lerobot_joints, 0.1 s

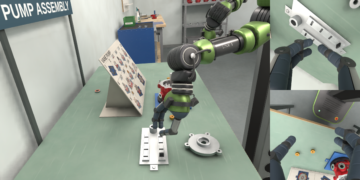R joints -63 -45 130 -34 -107 -59, 160 -194 1000, 0 0 -100, -47 88 0, 82, tips 0 -51 145, 12 49 146, -12 49 146. L joints 32 -17 103 -21 -71 -77, 376 393 931, 46 -12 -88, -47 80 -36, 11, tips 0 15 146, 12 -13 146, -12 -14 147. Torso joints 842. Base. Camera 328 933 1319, 20 -89 -41, -98 -18 -9
{"right_j1.pos": -62.8, "right_j2.pos": -44.8, "right_j3.pos": 129.9, "right_j4.pos": -33.8, "right_j5.pos": -107.0, "right_j6.pos": -59.2, "right_grip.pos": 65, "right_thumb_x.pos": 0.0, "right_thumb_y.pos": -50.5, "right_thumb_z.pos": 145.5, "right_index_x.pos": 11.5, "right_index_y.pos": 48.9, "right_index_z.pos": 146.2, "right_middle_x.pos": -11.5, "right_middle_y.pos": 48.8, "right_middle_z.pos": 146.2, "left_j1.pos": 32.3, "left_j2.pos": -16.8, "left_j3.pos": 102.8, "left_j4.pos": -20.6, "left_j5.pos": -70.7, "left_j6.pos": -77.4, "left_grip.pos": 9, "left_thumb_x.pos": 0.0, "left_thumb_y.pos": 14.7, "left_thumb_z.pos": 145.6, "left_index_x.pos": 11.5, "left_index_y.pos": -13.1, "left_index_z.pos": 146.5, "left_middle_x.pos": -11.5, "left_middle_y.pos": -13.5, "left_middle_z.pos": 146.5, "t1.pos": 841.6, "forward.pos": 0.0, "left.pos": 0.0, "turn_left.pos": 0.0}

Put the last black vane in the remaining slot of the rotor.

{"right_j1.pos": -62.8, "right_j2.pos": -44.9, "right_j3.pos": 129.9, "right_j4.pos": -33.7, "right_j5.pos": -107.1, "right_j6.pos": -59.2, "right_grip.pos": 66, "right_thumb_x.pos": 0.0, "right_thumb_y.pos": -50.3, "right_thumb_z.pos": 145.4, "right_index_x.pos": 11.5, "right_index_y.pos": 49.2, "right_index_z.pos": 146.2, "right_middle_x.pos": -11.5, "right_middle_y.pos": 49.2, "right_middle_z.pos": 146.2, "left_j1.pos": 37.7, "left_j2.pos": -12.7, "left_j3.pos": 95.9, "left_j4.pos": -23.2, "left_j5.pos": -68.8, "left_j6.pos": -72.4, "left_grip.pos": 9, "left_thumb_x.pos": 0.0, "left_thumb_y.pos": 15.0, "left_thumb_z.pos": 144.9, "left_index_x.pos": 11.5, "left_index_y.pos": -13.2, "left_index_z.pos": 146.4, "left_middle_x.pos": -11.5, "left_middle_y.pos": -13.8, "left_middle_z.pos": 146.5, "t1.pos": 841.7, "forward.pos": 0.1, "left.pos": 0.0, "turn_left.pos": 0.0}
